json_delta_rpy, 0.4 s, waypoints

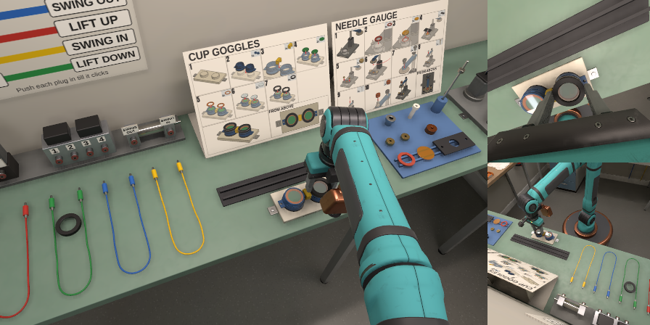R 562 -182 55, 0 0 -100, -11 -99 0, 57. Camera 152 186 821, 56 -21 -80, -30 -95 3

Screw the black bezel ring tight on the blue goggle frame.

{"arm": {"position": {"x": 0.6, "y": 0.8, "z": -0.2}, "rotation": {"roll": 0.0, "pitch": 0.1, "yaw": 0.0}, "grip": 0.66}}
